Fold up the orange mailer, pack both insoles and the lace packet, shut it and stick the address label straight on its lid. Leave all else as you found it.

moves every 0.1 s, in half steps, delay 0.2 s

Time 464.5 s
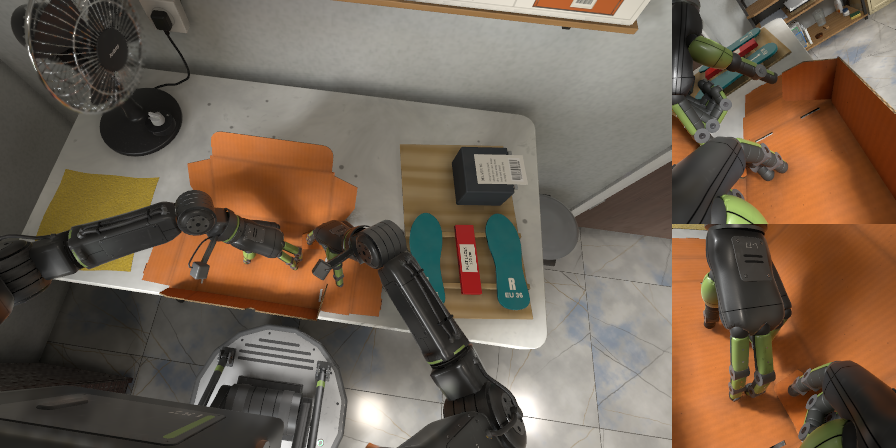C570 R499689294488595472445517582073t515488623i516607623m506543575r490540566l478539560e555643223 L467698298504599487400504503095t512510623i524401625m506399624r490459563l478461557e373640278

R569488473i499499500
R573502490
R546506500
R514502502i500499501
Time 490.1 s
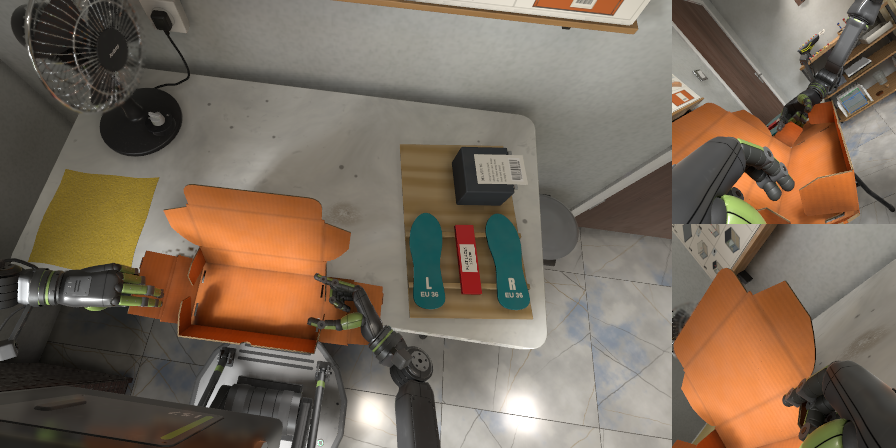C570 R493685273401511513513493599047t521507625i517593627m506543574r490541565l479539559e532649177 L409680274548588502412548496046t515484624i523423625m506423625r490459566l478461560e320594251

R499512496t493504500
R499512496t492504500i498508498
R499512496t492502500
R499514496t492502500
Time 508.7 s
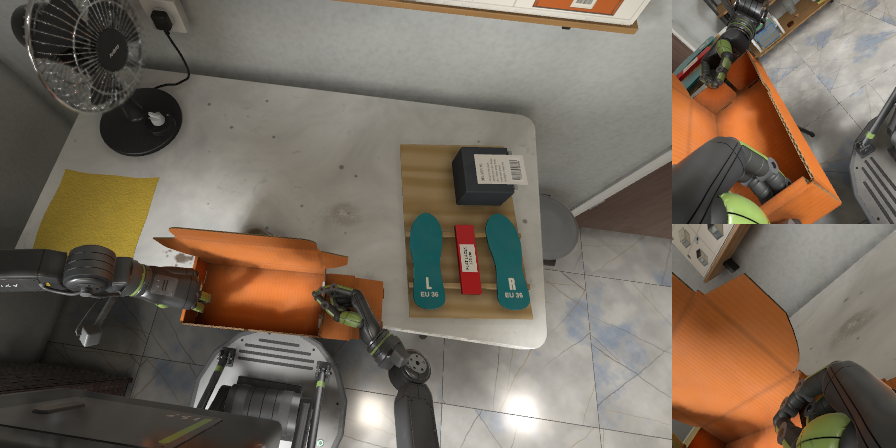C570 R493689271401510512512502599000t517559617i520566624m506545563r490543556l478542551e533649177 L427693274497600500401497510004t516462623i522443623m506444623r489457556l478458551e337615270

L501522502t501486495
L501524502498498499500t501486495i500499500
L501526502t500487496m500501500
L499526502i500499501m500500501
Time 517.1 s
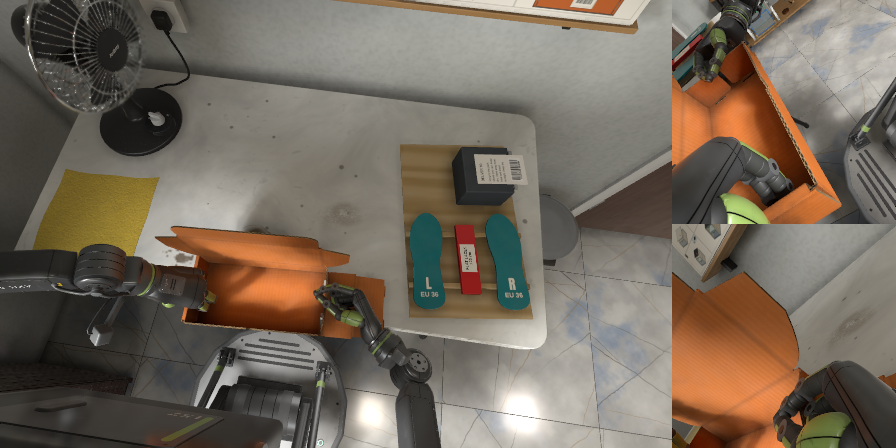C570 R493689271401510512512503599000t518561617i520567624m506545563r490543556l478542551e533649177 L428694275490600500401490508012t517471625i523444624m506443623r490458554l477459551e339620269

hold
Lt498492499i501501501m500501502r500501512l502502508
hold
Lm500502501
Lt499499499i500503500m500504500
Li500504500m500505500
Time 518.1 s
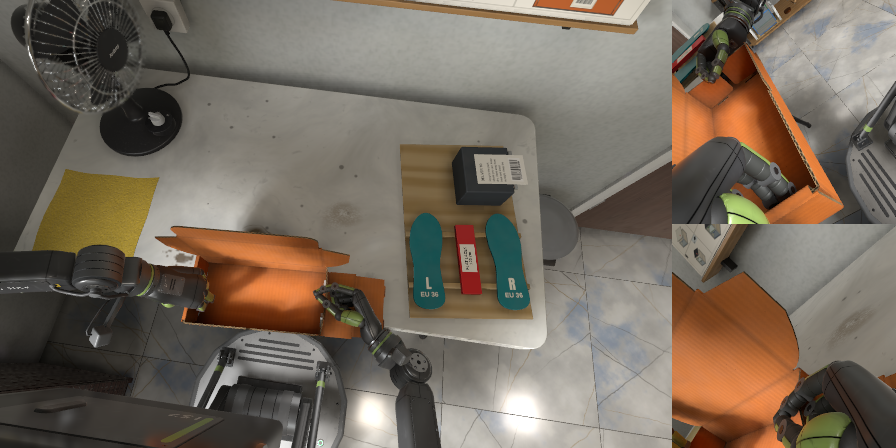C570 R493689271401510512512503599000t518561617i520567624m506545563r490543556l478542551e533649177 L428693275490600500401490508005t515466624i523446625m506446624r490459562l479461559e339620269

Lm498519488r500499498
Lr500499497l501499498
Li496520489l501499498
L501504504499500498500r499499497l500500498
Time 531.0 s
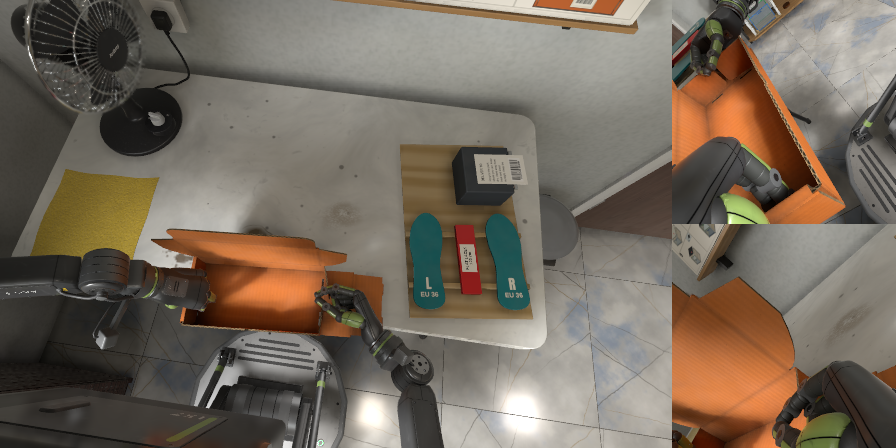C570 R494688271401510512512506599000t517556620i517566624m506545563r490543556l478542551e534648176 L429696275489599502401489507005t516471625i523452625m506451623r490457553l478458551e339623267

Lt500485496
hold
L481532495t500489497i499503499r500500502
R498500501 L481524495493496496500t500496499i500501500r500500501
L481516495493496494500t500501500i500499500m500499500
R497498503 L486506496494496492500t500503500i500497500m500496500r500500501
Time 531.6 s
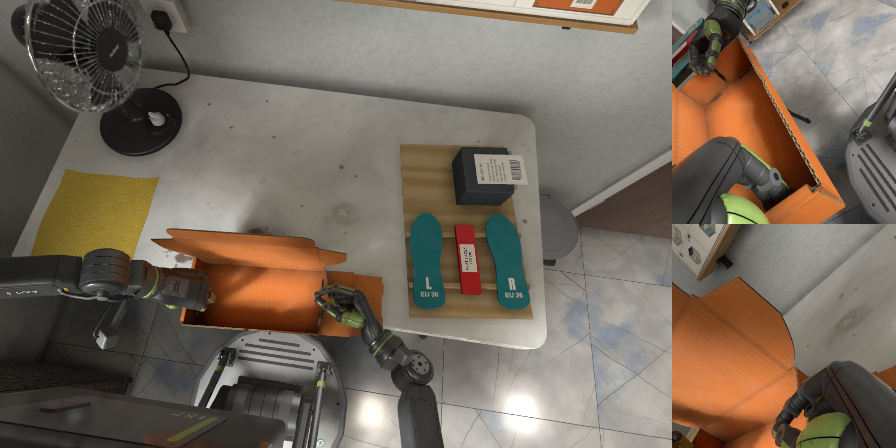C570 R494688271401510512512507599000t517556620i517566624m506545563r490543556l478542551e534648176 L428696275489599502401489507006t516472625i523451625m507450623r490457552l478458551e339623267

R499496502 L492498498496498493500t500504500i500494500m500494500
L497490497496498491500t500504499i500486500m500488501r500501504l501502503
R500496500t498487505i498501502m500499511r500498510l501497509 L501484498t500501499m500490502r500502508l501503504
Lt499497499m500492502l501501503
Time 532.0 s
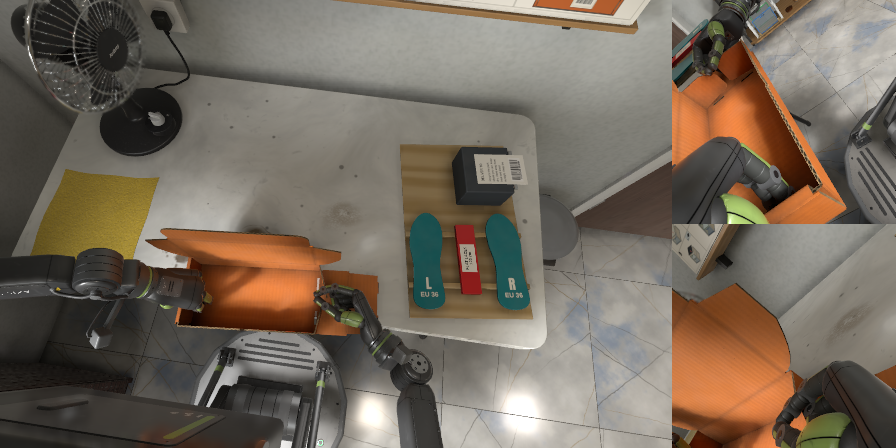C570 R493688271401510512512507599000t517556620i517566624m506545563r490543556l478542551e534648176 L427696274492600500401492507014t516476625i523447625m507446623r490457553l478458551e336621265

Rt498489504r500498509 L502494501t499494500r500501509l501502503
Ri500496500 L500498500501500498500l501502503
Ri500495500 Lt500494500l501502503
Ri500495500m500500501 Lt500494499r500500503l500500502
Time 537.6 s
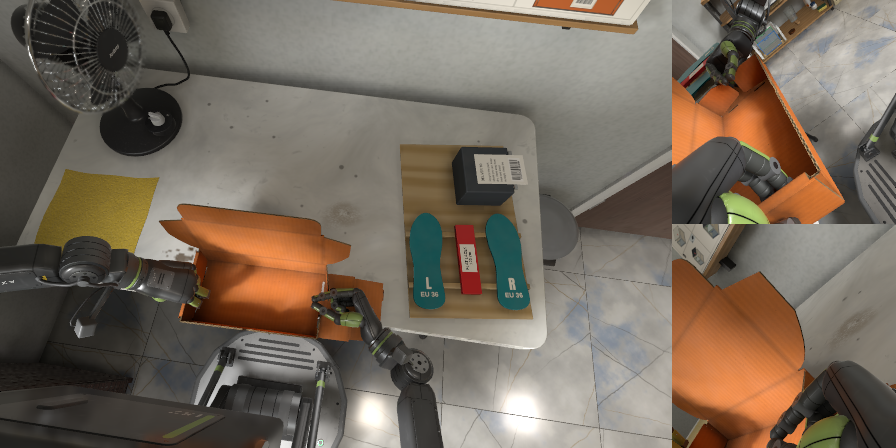C570 R493687271401511512512505599000t515542624i517554626m506544568r490541561l479540555e534648176 L426692277500600500401500512003t515460622i525443624m505442624r490456556l478458551e335618265

L503510497t501486495m501507497
L501514496499500502500t500488495i499507497m500506497
L501516496t500488496i499506498m500504498
L499518496i499505498m500503499
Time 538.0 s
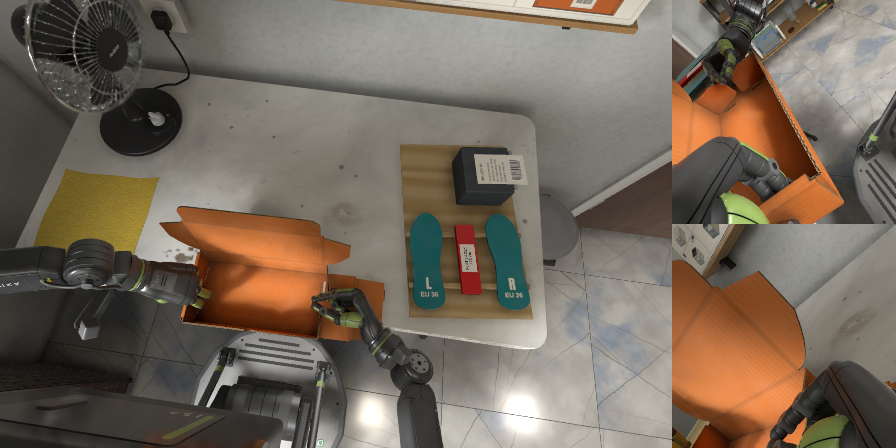C570 R493687271401511512512505599000t515542624i517554626m506544568r490541561l479540555e534648176 L427693276499600500401499512004t514462623i523443624m506443624r490457555l478458550e335619265

L497518495t502487496i499503499
L497520495
L497522497
L497524497t502487496
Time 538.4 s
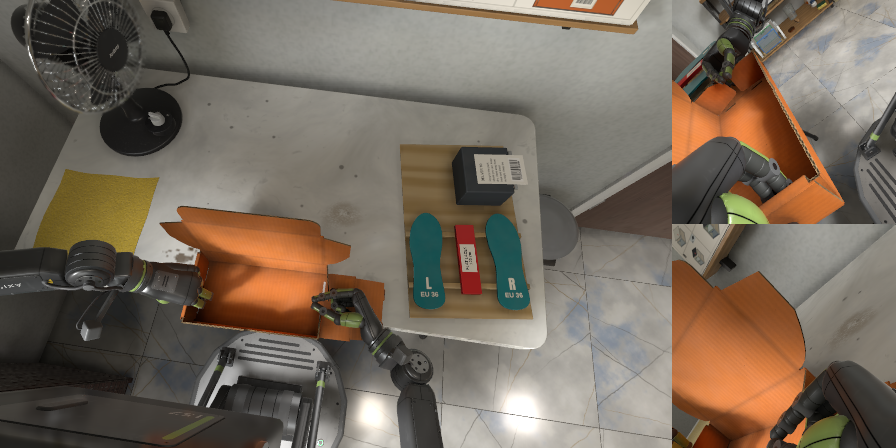C570 R493687271401511512512505599000t515542624i517554626m506544568r490541561l479540555e534648176 L427694277499600501401499512005t514464623i523444624m506444623r490456554l478458550e336619265

L497526497
L495528497i500502500
L495530497
L495532495495498503500m500501500
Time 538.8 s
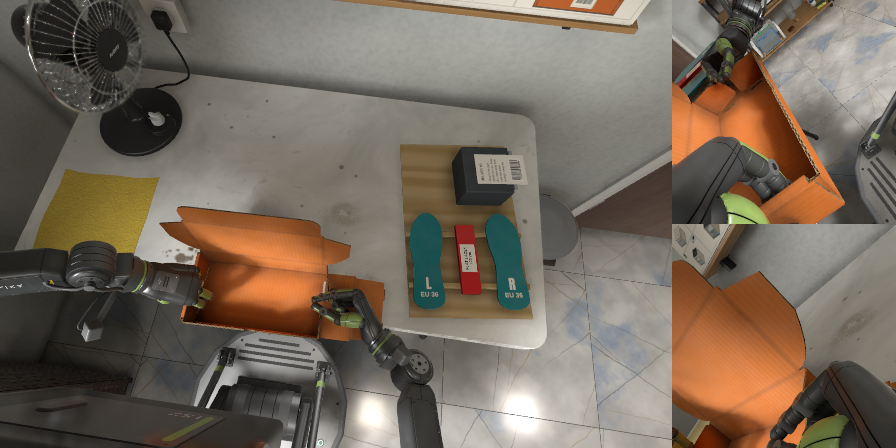C570 R493687271401511512512505599000t515542624i517554626m506544568r490541561l479540555e534648176 L428694277499600502401499513005t515465624i523445623m506445623r490457554l478458550e336620265

hold
hold
Lt499505500i498506498m499506497r500500501l501500500
Lt499509501
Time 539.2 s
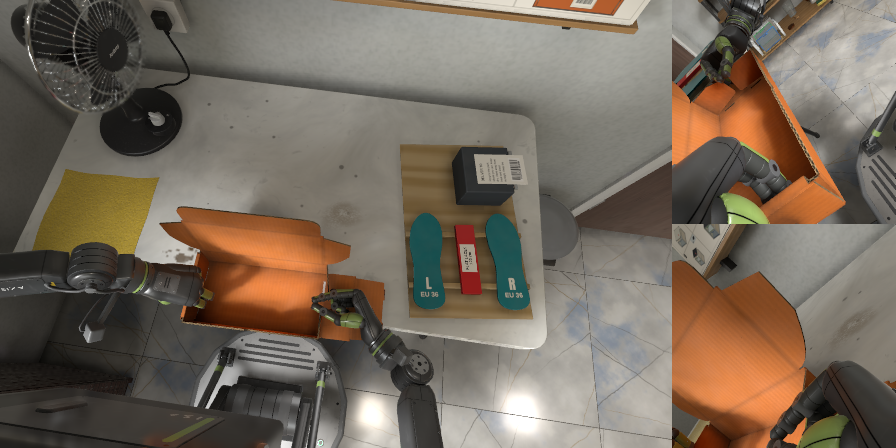C570 R493687271401511512512505599000t515542624i517554626m506544568r490541561l479540555e534648176 L428694277499600503401498512006t515466624i523445624m506445623r490457553l478458550e336620265

Lt500510501
Lt500511501r500500501
Lt499510500
Li500501499
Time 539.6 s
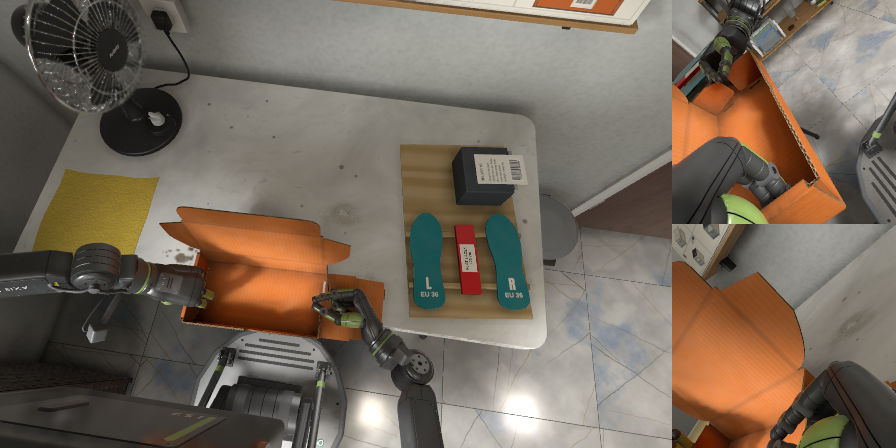C570 R494687271401510512512505599000t515542624i517554626m506544568r490541561l479540555e534648176 L429695276499600503401499512010t515475625i521450623m505450621r490457551l478458550e337621265

L484522498t499503499
Li500502499m500501499
Li500503499m500502499
Lt500497500m500503498
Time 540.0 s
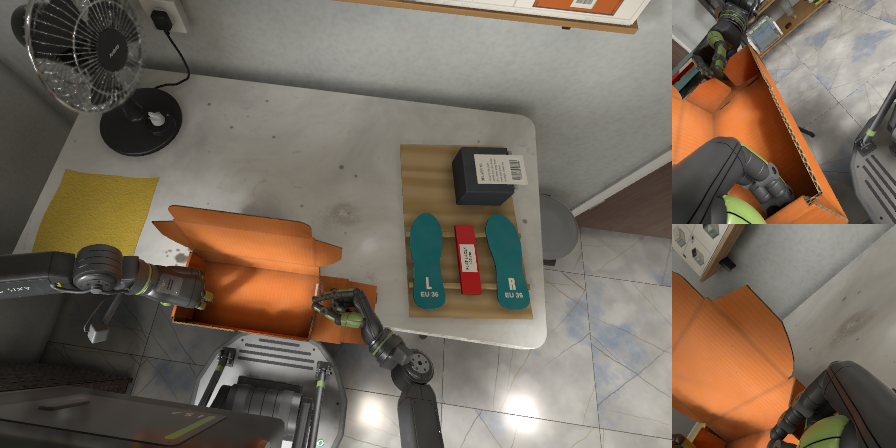C570 R493687271401511512512505599000t515542624i517554626m506544568r490541561l479540555e534648176 L427698276498600501401498512019t514485625i521451622m505451620r490457552l478458550e337621265

Lt501495500i499503498m500503498
Rt500504499 Lt501494501i499503498m500503498
Li499504498m500503498
L500502500t502494501
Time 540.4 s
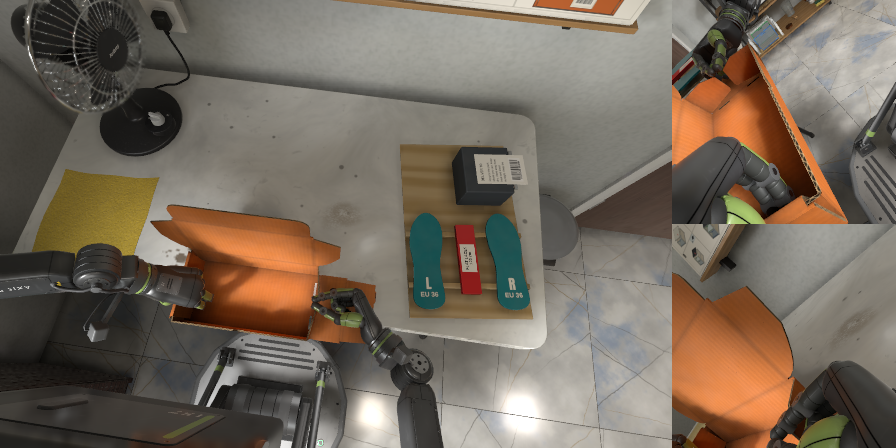C570 R493687271401511512512505599000t515542624i517554626m506544568r490541561l479540555e534648176 L427698276498600500401498512016t513484625i521453621m505453619r490457553l478458550e337621265

L500506500e503498505
L502510499
L502512499
L500514500t500499499
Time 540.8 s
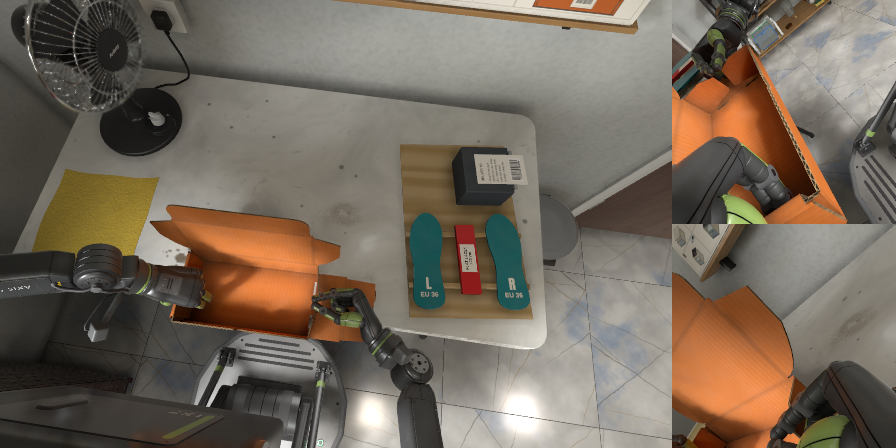C570 R493687271401511512512505599000t515542624i517554626m506544568r490541561l479540555e534648176 L427699276498600500401498512013t514484626i520456620m505455617r490457553l478458550e337621266

L500514500t500502498
L500518500
L499522502
L496524501t501494499i500496503
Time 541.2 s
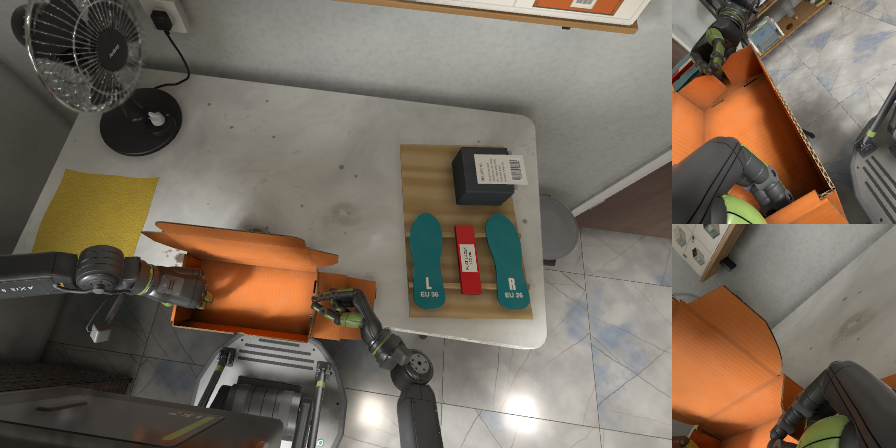C570 R493687271401511512512505599000t515542624i517554626m506544568r490541561l479540555e534648176 L428700276499600500401499512015t514488625i520459617m505457616r490457553l478458550e338622266

L493526502t501488500i500497503m500498502
L493526502
L493526502
Lt500492501i500498502
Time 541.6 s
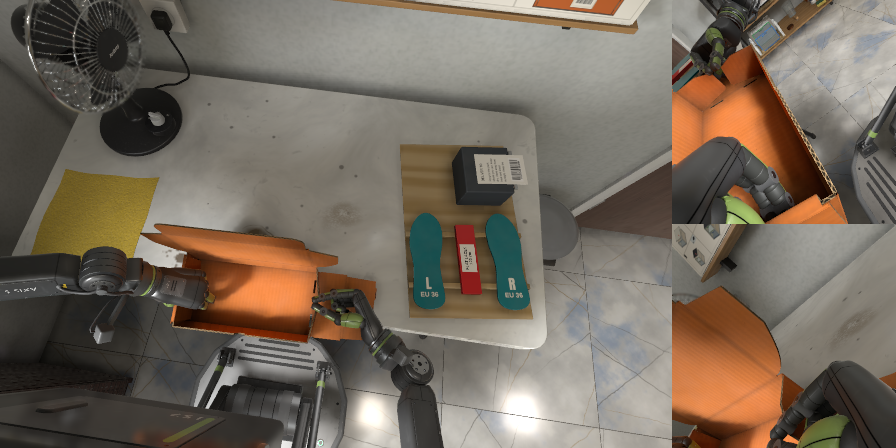C570 R493687271401511512512505599000t515542624i517554626m506544568r490541561l479540555e534648176 L428700276499600501401499512015t514490624i520461616m505459614r490457553l478458550e338623266

Rt500503499 Lt500493501
hold
L491520502
L491512502t501490500
L492504500t501489500i500499501m500499502
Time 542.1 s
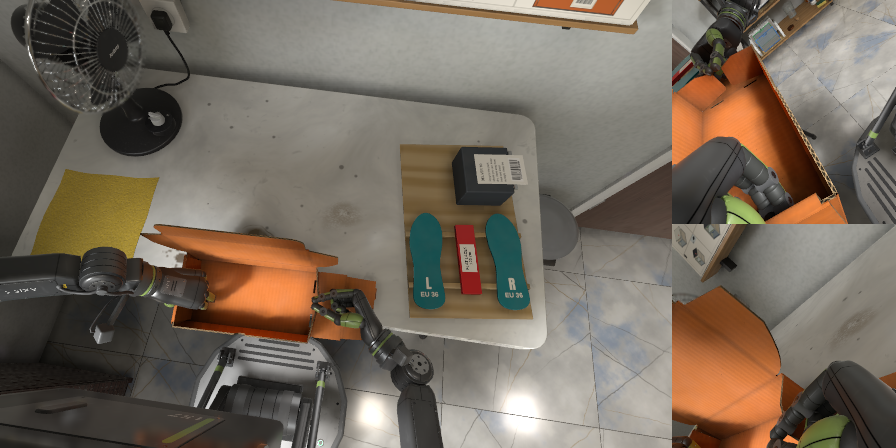C570 R493687271401511512512505599000t515542624i517553626m506544568r490541561l479540555e534648176 L428700276500600501401499512015t514491625i520461616m505459614r490457553l478458550e338622266

L494496500
L496488499t501494500
L499480498500498500500t501494499
L501476498
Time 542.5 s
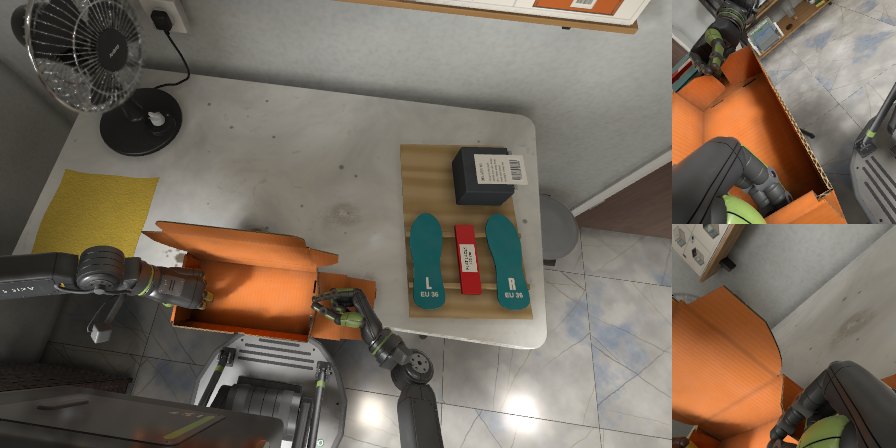C570 R493687271401511512512505599000t515542624i517554626m506544568r490541561l479540555e534648176 L427699276498600500401498512012t515485625i520459618m505458616r490457553l478458550e337622265

L500478500i500501500
L500480500t500494499
L500480500t500492499i500500501
L499480502
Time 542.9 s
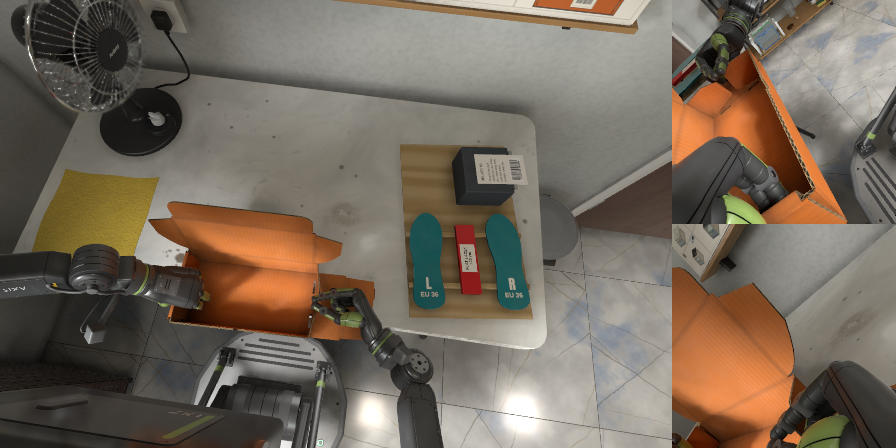C570 R493687271401511512512505599000t515542624i517554626m506544568r490541561l479540555e534648176 L427695275498600500401498511013t515486625i520459618m505458616r490457553l478458550e336620265

L500480500
L500484500
hold
hold
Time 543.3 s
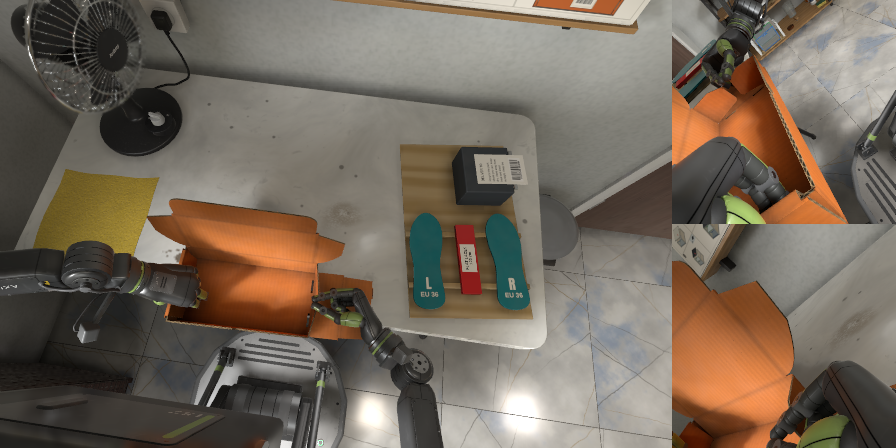C570 R493687271401511512512505599000t515542624i517554626m506544568r490541561l479540555e534648176 L427691275498600500401498511015t515488625i520458619m505458616r490457553l478458550e335618265

Lt500490500i500497502m500496503r500501501l501501502
Lt501477497i503489505m501490507r500503512l501503508
Ri501498499 L500498500t502467494i502494503m501495505r500502509l501502506
L498498499t503461490i500504498m500502500r500501504l500500502
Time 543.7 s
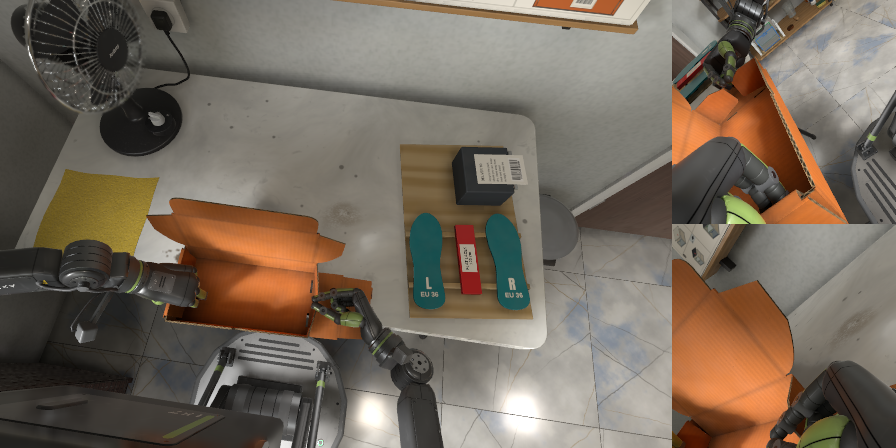C570 R493687271401511512512505599000t515542624i517554626m506544568r490541561l479540555e534648176 L427691275498600500401498511017t515487625i520454621m505454619r490458556l478459553e335618265

Rt500505498i501495498m500500501l500500501 L498500499t502469491i498511494m500507496r500499497l501499498
Rt500511495i502489495m500501500r500501499l500501500 L498498501t502473493i498511495m499507497r500499498e498494501
Rt500514493i502484493m500501498r500501498l500501498 Lt501479495i500505498m500502500r500500497l500499498e499492504
Rt499506497i501493497m500500497r500500497 L499496502t501482496i501502500m500498502r499500497l500500498
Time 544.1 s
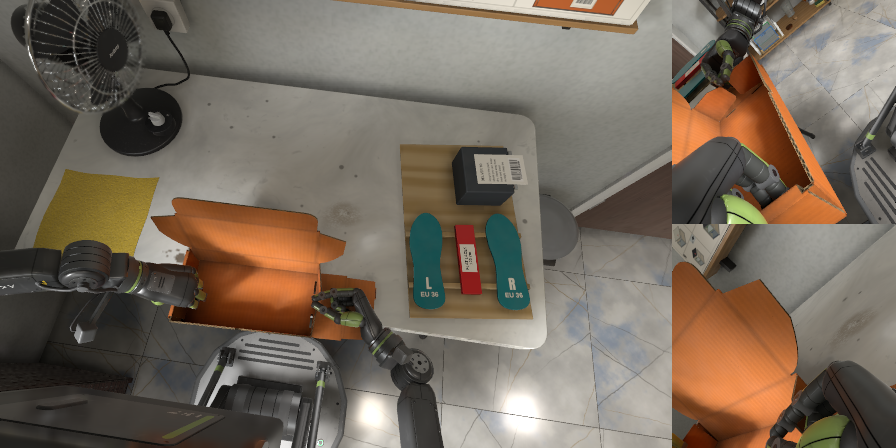C570 R493687271401511512512505599000t517544623i518554625m506544568r490541561l478540555e534648176 L426691275497600500401497512007t516477624i520455620m506455620r490456561l479459555e335618265

Rt498499500i498499500m500500497r499501497 L498498499t500485497i502497502m501496503r499500497l500500498
Rt498499500i498499500m500500499r499501499 Lt500488498i501496502m501496503l500499498
Rm500500501r500500501l500500501 L498498499501498498500t500490498i501496502m500496502l500499498
Rt499495501i500500501m500499509r500498509l501498507 L498498501t501491499i501497501r500502499l500500499
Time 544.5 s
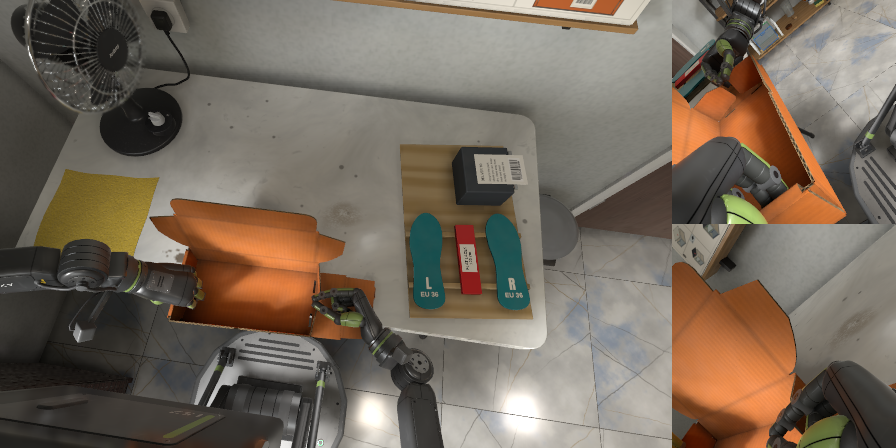C570 R493687271401511512512505599000t516543623i517555626m506544565r490542558l478541553e534648176 L426691276497600500401497512010t515477625i522453623m506452623r489455560l479459553e334617265

Rt499495501 L498498501499498498500t501491499i501497501m500498501l500501501
Ri500499500m500500507r500499506 L498498499t501492499m500498501r501503500l501501502
Rt499498500i500498499 Lm501497502r501503500l501501503
Rt499499500i500498499 Lr501503501l501501503
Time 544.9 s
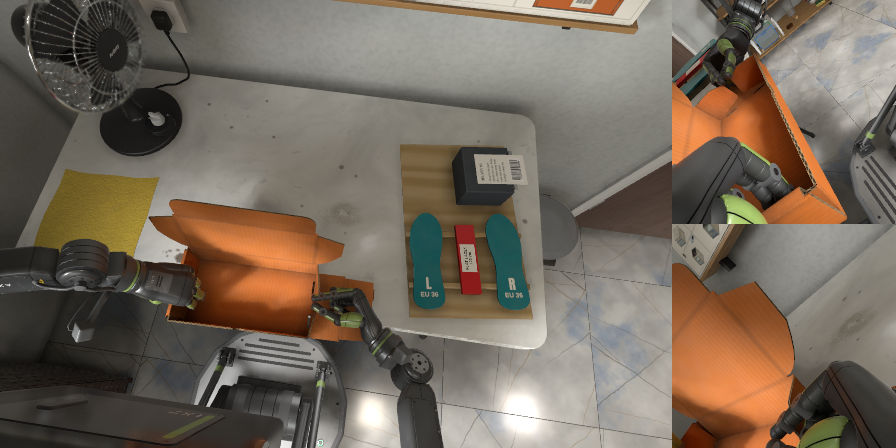C570 R493687271401511512512505599000t516540623i517555627m506543573r490540566l479539559e534648176 L425691276497600500401497511015t515479625i523449624m506449624r489456561l478459553e334617265

Rt499495500 L500500500t501492499i500499501m500499500l500501503
Rt500502499i501493498m500500499r500500499l500500499 Lr500502501
Rt500509497i502486495m500500497r500500497l500500497 Lm500501499r500501501l500500502
Rt501514495i502483493l501500497
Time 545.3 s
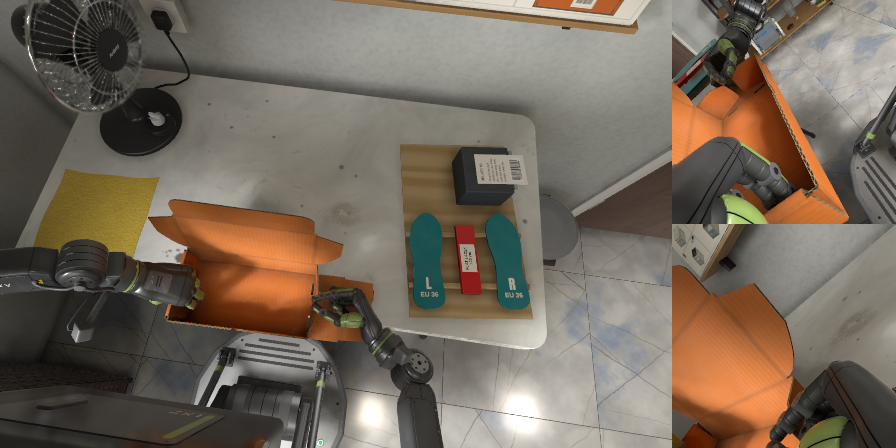C570 R493687271401511512512505599000t516538623i517552626m506544574r490540566l479539560e534648176 L425691276497600500401497511018t515480626i524447625m506447625r490458562l479460556e334617265

Rt500509497i501490496m500500497r500500497 L500500500499500502500t500496500l501500500
Rt499499500i499500500m500500497r500500497l501501497 L500504500t500501500m499500500l500500499
Rm500500497 L500504500t500503500i500498500m500497500r500500499
Rm500500497r500500497 L501506498501500498500t500505499i500495500m500495500
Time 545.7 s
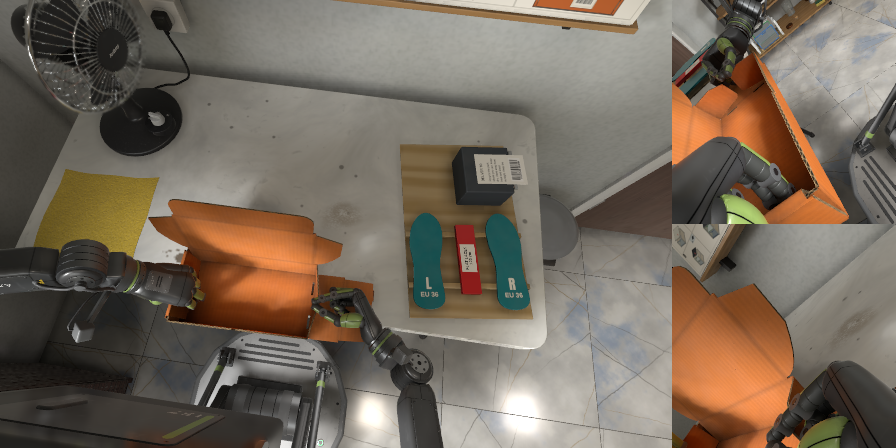C570 R493687271401511512512505599000t516539623i519550625m506544570r490540562l479539556e534648176 L425692276496600500401496511018t515480626i524447625m506447625r490459563l479460557e334617265

Rr500501498l500501499 L499506498t500504499i501486500m500486500r500500501l500500501
Rt500504499i500495498r500501500 L498506499t500500499i501486499m500489500r500500502l500500502
Rt501510496i502489495r500501500 L498506499501500498500t500496499i500487499r500501503
Rt501514495i502486493m500501498r499501498l500501499 L501506498t500493499i499495499r500500502l500500502
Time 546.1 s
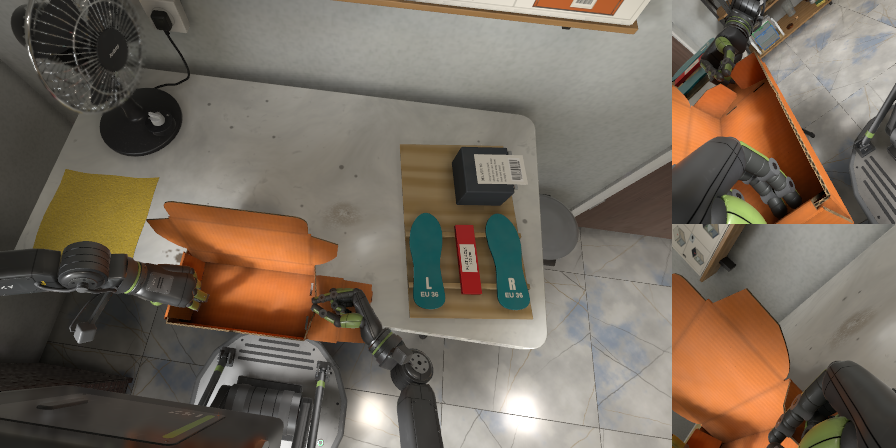C570 R493687271401511512512505599000t515538623i518550625m506544567r490541560l479540554e534648176 L425693275497600500401497511035t515485625i524435625m506435625r490459563l478460557e334618265

Rt500505498i500496498m500500497l500500498 Lt500484498i499506500m500506499r500501501l501500501
Rt500499500i498501500m500500497r500501497l500500498 L500500500498502499500t501476495i499514498m499511496r500500498l501500499
Rm500500499r500501499l500500499 L500496500t502469492i498517497m499516494r500500497l501499497
Rt500499500i499500500m500500502r500500501l500500501 L502494501500500500500t502474492i498514496m499517492
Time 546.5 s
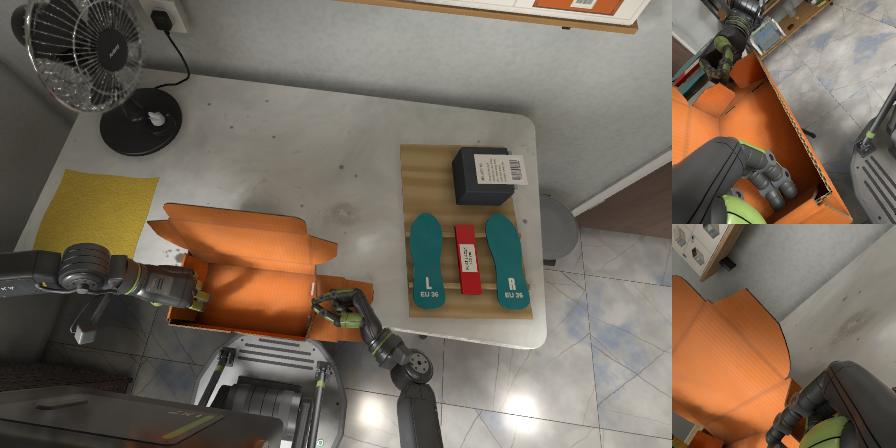C570 R493687271401511512512505599000t515539623i519550625m506544565r490542558l478541552e534648176 L424694275498600500401498512028t515477624i524434625m506434626r490459565l479460559e334618264

Rr500500502l500500502 Lt502475492m500514494r500500497l500500498
Rt500501500i500499500m500500503r500499502l501499502 Lt502478494i499508498m500511496r500500497l500500498
L500498500t501483496i500505498m500505498l500500498
Rt501504499i501495498r500500501l501499501 Lt501488497i500503499m500503499r500500497l500499498
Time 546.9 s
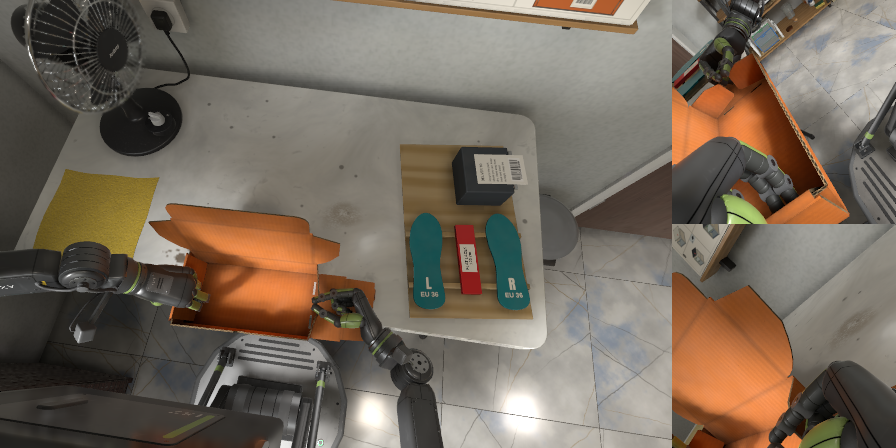C570 R493687271401511512512505599000t515538623i518551625m506544567r490542559l478541554e534648176 L425693275498600500401498512021t515475624i523439624m506438624r490459561l479460555e334618264

Rt501511496i501489495 Lt500493499i500501500m500501500l500499498
R502494501t503525489i504475486m500500499l500501500 L500496500t501479494i499509498m499511496r500499498
R500484500t502516494i503484493m500500497r500501497l500501498 L498492499t504462484i497518493m499519491
R500480500t502506498i502494498 L496490499500498500500t506452474i496524489m499525486r500499499l500500499
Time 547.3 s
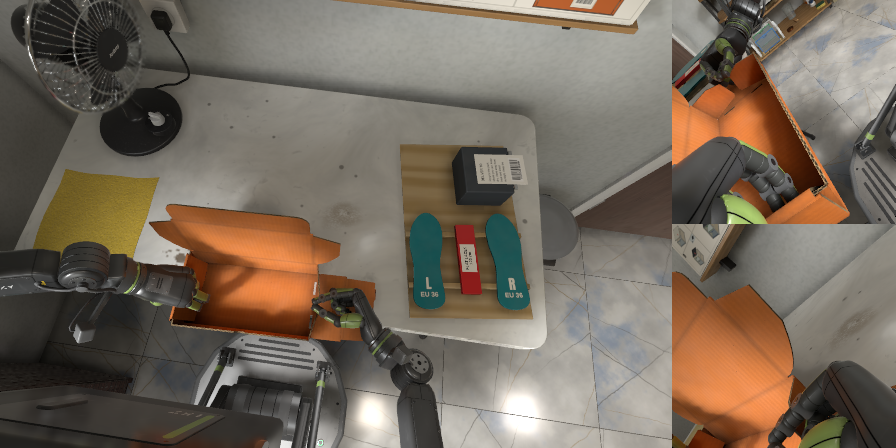C570 R493687271401511512512505599000t514540622i517549624m506544568r490541560l479540555e535648176 L425693275499600500401499512022t515475624i524437625m506437625r490459558l478459553e334617264

R500478500t502498501i501502501m500500497l500501498 L495490497r499499498
R500484500t502498500m500501498 Lt506453474i498526488m498527485l500500499
R500492500t501498500m500500501r500500501l500500501 L498496499501500502500
Rm500500502 L498498501501500504500i502527488
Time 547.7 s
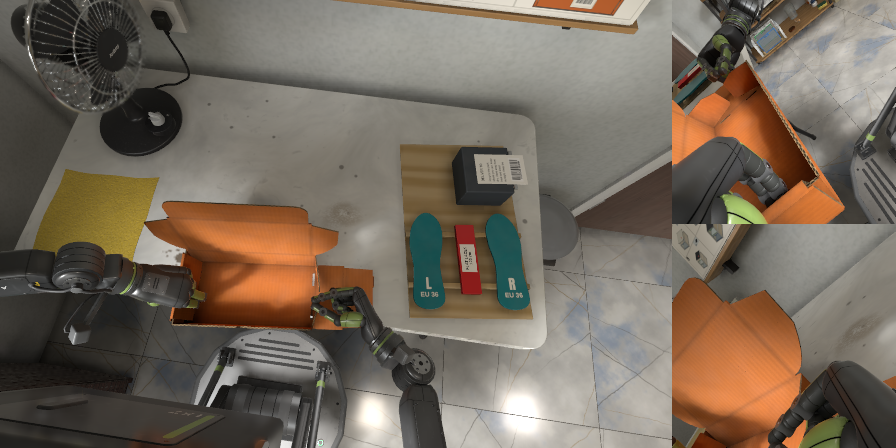C570 R493683271401511512512505599000t514538623i518551625m506544564r490542557l478541552e536646174 L424691275499600500401499511015t516470623i517439624m504440624r490457557l478459552e333616264

Rt503520491i504479489m500499504r500499502l501499502 L498500501i499526488
Rt506538478i508463473m500500502 L498500501499500504500
Rt508544470i511459464m500500499r500500499l500500499 L496500499500500506500
R502498501t507536477i509466473m500500497r500501497l500501498 L499500502
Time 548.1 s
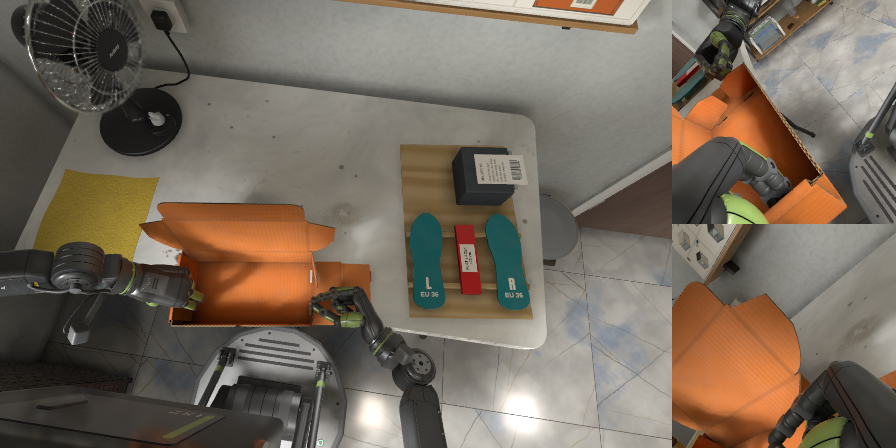C570 R493682271401511512512505599000t513540622i517547624m506544567r490541559l479541554e536646174 L423691275497600500401497511015t517471624i522441625m506441625r489457556l478459551e333616264

R505496503t508526484i508474481m500500497 L502500507500502500500t503453473i497523488m498524485
R507496504500502500500t506501499i501505505m500501497r499501497l500501498 L506500510
R507496504t505494504i500513510l500501498 L506500510499502498500
R505496503500502500500t504487506i499517511r499501498 L506500510
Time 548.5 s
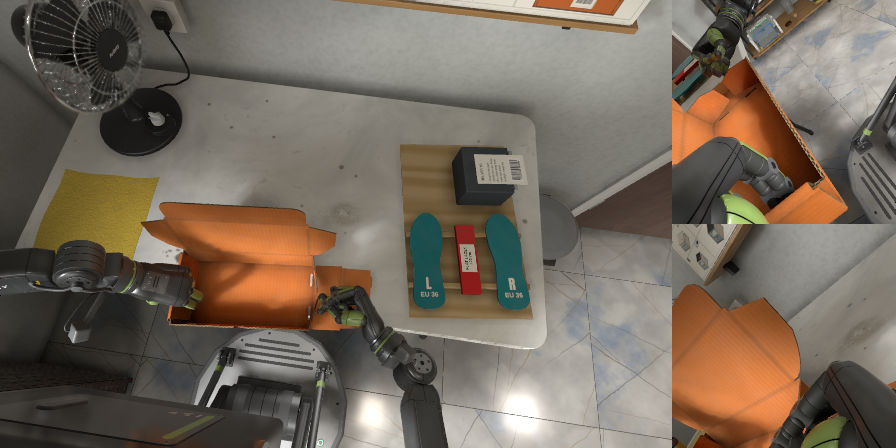C570 R494682272401511512513505599000t510557612i522528611m506545565r490542556l478542552e536646174 L423692276496600500401496511015t516471624i522441624m506441625r489457556l478459551e333617264

R505494505500502500500t502479509i498522511m500501497r500501498l500501498 L504500509501502498500
R507494504t502479508i501520509m500500499r500501500l500500499 L506500510
R507494504500502500500t502485506m500499502r500499502l501499502 L506500510501502498500
R505496503t503489504m500498505r500499504l501498504 L506498510499504498500
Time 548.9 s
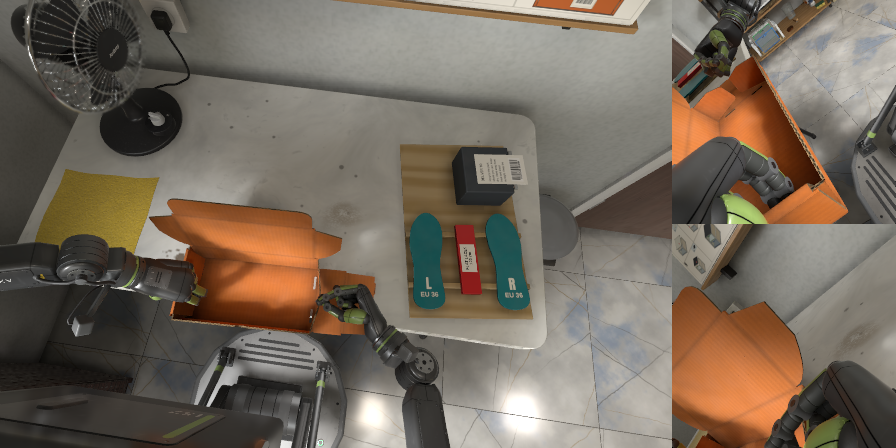C570 R495681273402511514514505599000t510546618i520542621m506546561r490543554l478543549e537646175 L425692278498600500401498512015t515471624i523442624m506441625r489457556l478459551e334617265

R505496503m500498505r500498504 L506498510
R505496503500502500500t503519492i504480490m500499504r500499503l501499503
Rt506538479i507462474m500500501l501500501 L501500502
Rt508543471i512459465m500500499r500501499l500500499
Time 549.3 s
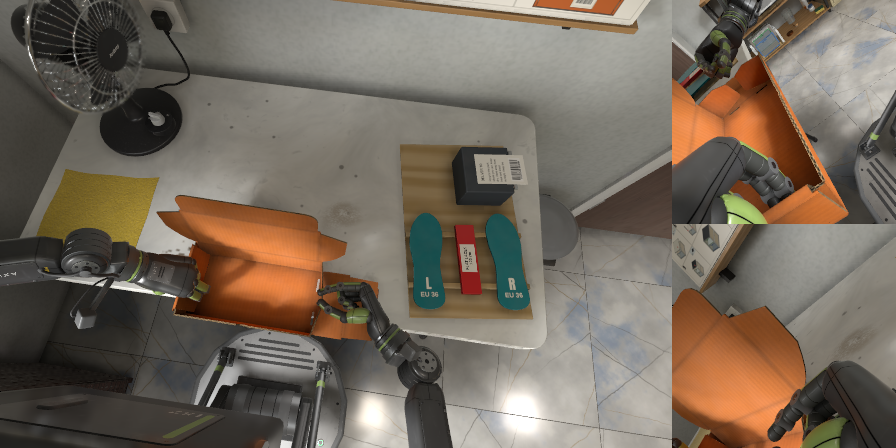C570 R497680274402511515516505599000t513538621i518550624m506544567r490542559l478541553e537646175 L426692280500600500401500514015t515471624i523442624m506441625r489457556l478459551e335617267

Rt507534479i510468475m500500497r500501497l500501498
Rt506512493i504494495m500500497
Rt504498503i498513512m500501498r500501498l500501498
Rt503491506i499520515m500501498r500501498l500501498
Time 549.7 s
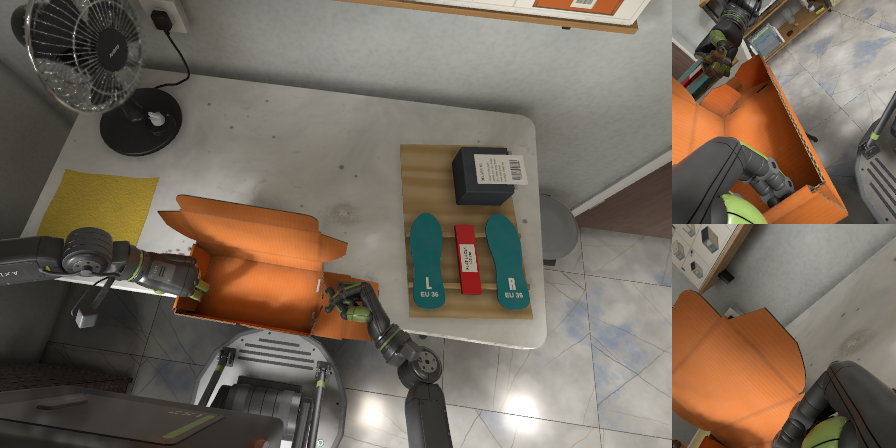C570 R497680274402511515516505599000t511559611i523521605m506546565r490542557l478541552e537646174 L426692280500600500401500514015t515471624i523442624m506441625r489457556l478459551e335617267

Rt501483509i499521514r500501498
Rt500477510i499525513m500500497r500501498l500501498 Lt505453474i497522489m498525484
Rt501480508i501519509m500499499l500500499
Ri500512505m500497501r500499502l501499502
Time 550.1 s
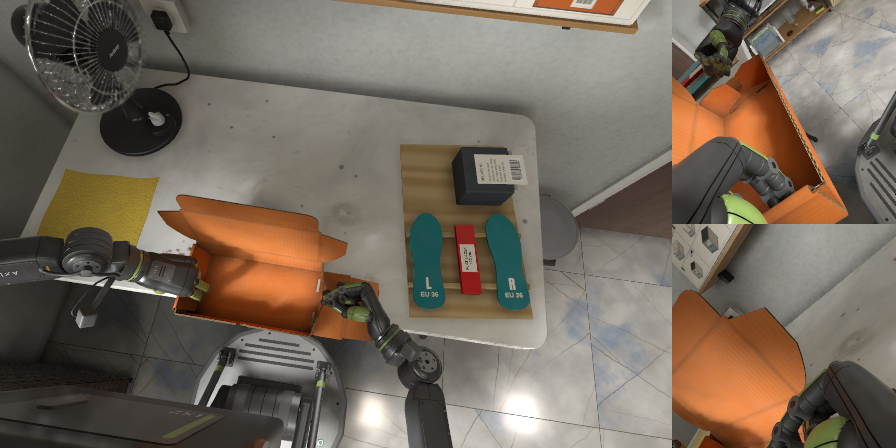C570 R497680274402511515516505599000t510548618i521541621m506547563r490543555l478542550e537646174 L426692280500600500401500514015t514471624i522442624m506441625r489457556l478459551e335617267

R502498501t502493502m500497503r500498504l501498504
Rt503519492i503480490m500498504r500498505l501498504 L500498500
Rt507538478i507462473r500499502
Rt508543471i511459465m500501500r500500499l500501500
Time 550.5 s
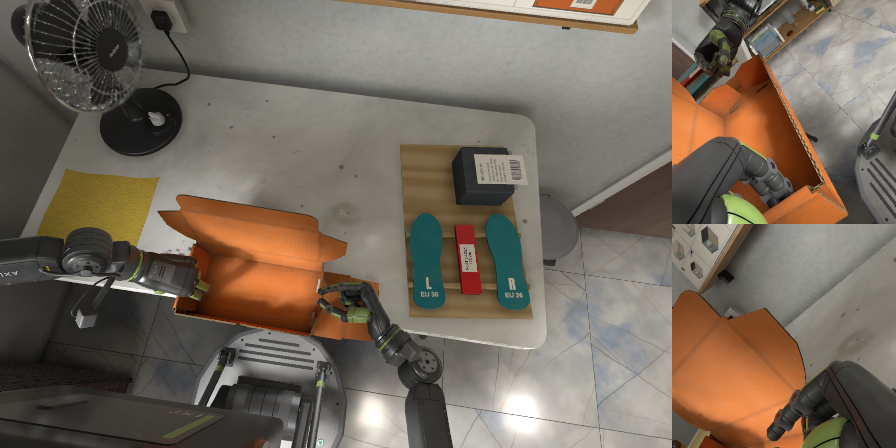C570 R497680274402511515516505599000t512538621i518550624m506544565r490542558l478541553e537646175 L426692280500600500401500514015t514471624i522442624m506441625r489457556l478459551e335617267

Rt508533479i511469475m500500497r500501497l500501498
Rt506508495i504499499m500500497
Rt504496504i497516515m500501498r500501498l500501498
Rt502489506i498523518r499501498l500501498
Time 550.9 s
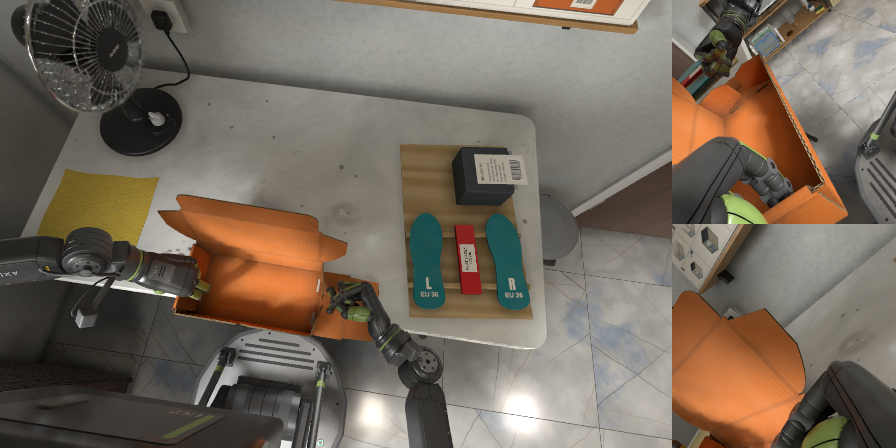C570 R497680274402511515516505599000t511560610i524519603m506547565r490542557l478541552e537646175 L426692280500600500401500514015t514471624i522442624m506441625r489457556l478459551e335617267

Rt500482509i499524516r499501498l500501498
Rt500476510i499526514m500500498r500501498l500501498
Rt501480508i502519509m501498499r500501500l501500500
Rm500497501r500499502l501499502
